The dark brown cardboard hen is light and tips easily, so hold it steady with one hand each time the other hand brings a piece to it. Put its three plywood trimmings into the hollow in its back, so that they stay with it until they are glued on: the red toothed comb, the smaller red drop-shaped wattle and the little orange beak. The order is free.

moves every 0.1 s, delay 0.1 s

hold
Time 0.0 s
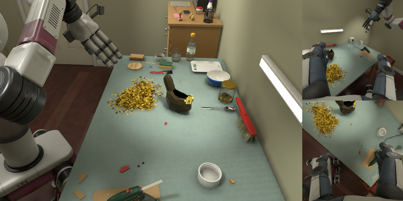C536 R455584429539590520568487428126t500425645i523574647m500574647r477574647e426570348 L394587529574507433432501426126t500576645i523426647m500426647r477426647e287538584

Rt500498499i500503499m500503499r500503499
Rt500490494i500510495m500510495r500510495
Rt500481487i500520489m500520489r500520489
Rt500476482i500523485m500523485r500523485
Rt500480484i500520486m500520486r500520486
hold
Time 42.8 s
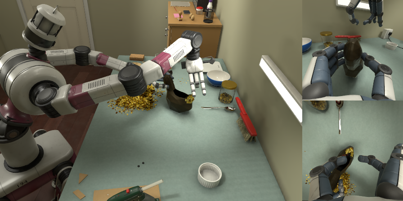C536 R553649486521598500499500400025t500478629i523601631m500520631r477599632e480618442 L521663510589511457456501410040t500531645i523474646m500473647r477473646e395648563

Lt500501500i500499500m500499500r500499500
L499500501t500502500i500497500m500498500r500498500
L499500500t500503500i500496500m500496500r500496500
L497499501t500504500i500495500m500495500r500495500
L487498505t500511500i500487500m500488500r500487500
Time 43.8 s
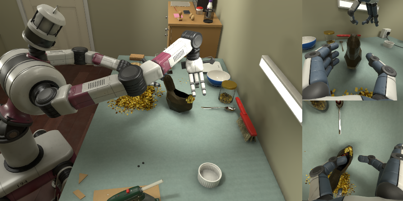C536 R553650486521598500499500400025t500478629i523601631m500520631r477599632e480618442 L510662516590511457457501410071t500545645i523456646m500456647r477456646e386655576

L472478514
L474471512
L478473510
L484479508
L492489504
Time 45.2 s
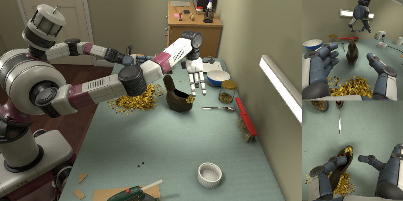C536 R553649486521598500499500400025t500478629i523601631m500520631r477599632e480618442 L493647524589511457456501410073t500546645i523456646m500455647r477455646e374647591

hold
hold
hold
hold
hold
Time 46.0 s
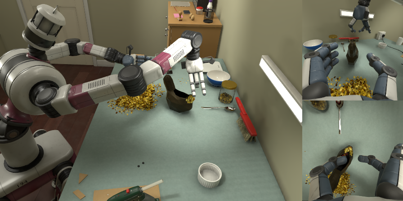C536 R553649486521598500499500400025t500478629i523601631m500520631r477599632e480618442 L493647524589511457456501410073t500546645i523456646m500455647r477455646e374647591

done
